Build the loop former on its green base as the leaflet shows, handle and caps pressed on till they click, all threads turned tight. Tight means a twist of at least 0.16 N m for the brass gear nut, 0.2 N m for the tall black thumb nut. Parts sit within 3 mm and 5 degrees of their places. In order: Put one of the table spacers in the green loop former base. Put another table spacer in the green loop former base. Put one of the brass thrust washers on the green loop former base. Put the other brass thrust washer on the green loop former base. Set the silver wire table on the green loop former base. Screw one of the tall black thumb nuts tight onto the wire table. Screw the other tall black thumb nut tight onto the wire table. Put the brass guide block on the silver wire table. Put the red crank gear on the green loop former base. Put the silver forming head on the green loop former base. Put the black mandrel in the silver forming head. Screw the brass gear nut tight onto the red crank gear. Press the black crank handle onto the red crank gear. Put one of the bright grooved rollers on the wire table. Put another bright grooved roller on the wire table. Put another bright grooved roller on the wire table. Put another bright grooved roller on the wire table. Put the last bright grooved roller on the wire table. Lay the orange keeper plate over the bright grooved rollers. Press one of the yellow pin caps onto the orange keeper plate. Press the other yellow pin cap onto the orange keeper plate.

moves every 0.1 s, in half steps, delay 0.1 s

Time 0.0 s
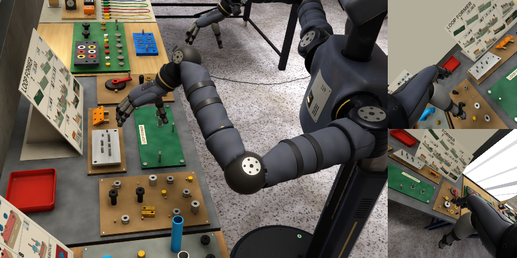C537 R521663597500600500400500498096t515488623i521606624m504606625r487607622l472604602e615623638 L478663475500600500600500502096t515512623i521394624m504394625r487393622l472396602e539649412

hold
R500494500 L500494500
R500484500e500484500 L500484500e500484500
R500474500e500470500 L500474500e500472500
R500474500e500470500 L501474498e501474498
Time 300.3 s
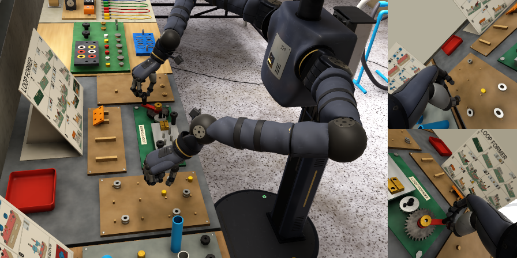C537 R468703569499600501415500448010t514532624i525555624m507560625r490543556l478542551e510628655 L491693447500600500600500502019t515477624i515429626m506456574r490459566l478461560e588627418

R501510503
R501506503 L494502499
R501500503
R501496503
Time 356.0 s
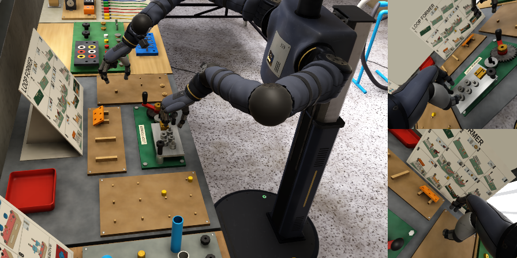C537 R441695578503600501406503465055t515512624i524582625m507583625r490540566l479539560e507623650 L498691508500600500600500496015t515475624i515432626m507457573r490460566l478461559e553620435

R457518427503510488500 L520502398e599512447
R455516426505512489500 L520500398498496499500e597512457
R457520427505512489500 L520500398e598514464
R460524431504510491500 L520500398501496498500e598520470
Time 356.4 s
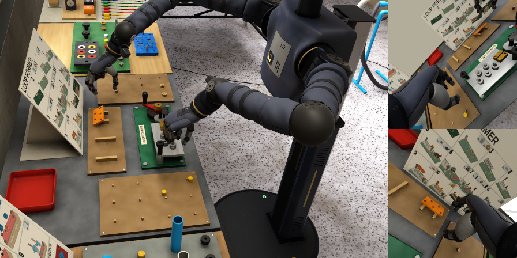C537 R432698563512599503405513472055t515512624i524582625m507583625r490540566l479539560e499626630 L501691486500600500600500498015t515475624i515432626m507457573r490460566l479461559e574622423

R466528442504508491500 L520500398500496500500e597522476
R476530459502506494500 L520502402500496500500e587520485
R484532476501504498500 L519502410
R491524490500502500500 L516506426500498500500
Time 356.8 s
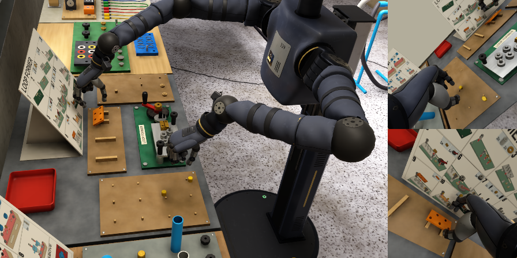C537 R425704551520598504405521479055t515512624i524582625m507583625r490540566l479539560e496633609 L505691464500600500600500501015t515475624i515432626m507457573r490460566l479461559e594626417

R496512498500502500500 L511512444498498499500
L507512464498498499500
L502506486
R500500500
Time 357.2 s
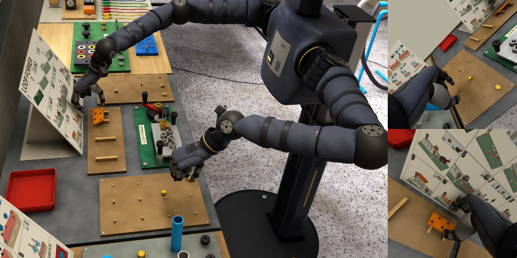C537 R424707549521598504404521480055t515512624i524582625m507583625r490540566l479539560e496636605 L508693451500600500600500502015t515475624i515432626m507457573r490460566l479461559e603629417

hold
hold
Rt500507500i500492500m500492500
R500500500500498500500i500489500m500489500
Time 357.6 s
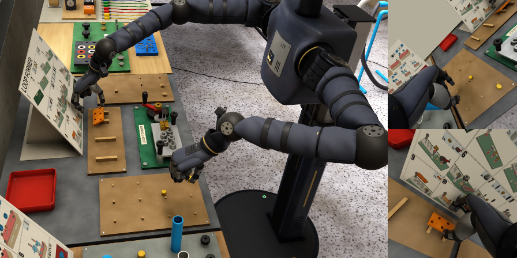C537 R424707549520598504404521480055t515512624i524582625m507582625r490540566l479539560e496635605 L508693451500600500600500503015t515475624i515432626m507457573r490460566l479461559e603629417

R499508502i500495500m500494500
R499516502500500500500t500504500i500496500m500495500
R499520502t500503500i500498500 L500500500
R500520500t500503500
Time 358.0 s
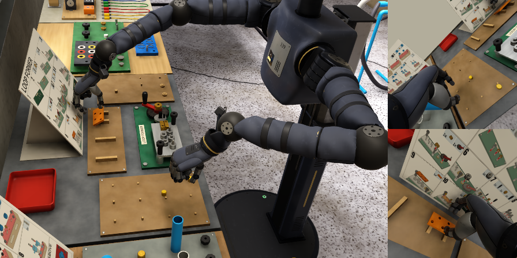C537 R424709550520598504404521479039t515519624i524573626m507573625r490540566l479539560e496637605 L508693451500600500600500503015t515475624i515432626m507457573r490460566l479461559e603629417

R502522501t500503500i500497500m500498500
R506522502t501510499i499494499m500495499r500500498l500500498
R511518505t500502500i500499500m500499500r499500500l501500500
R515512504501502498500t500499500i500502500m500502500r500500501
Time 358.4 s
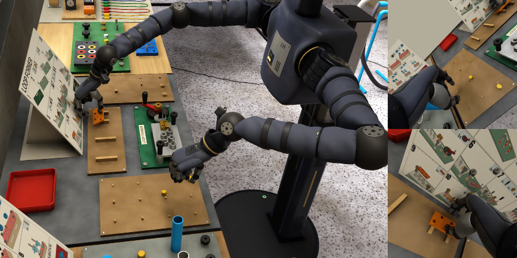C537 R425714550520598504404521479027t515526624i523568625m507568625r490540565l479539559e496639604 L508693451500600500600500503015t515475624i515432626m507457573r490460566l479461559e603629417

R517508505t500495501r500500501l500500501
R519506506t500496501
R521506507t500496501 L500500500
R521506507t500496500
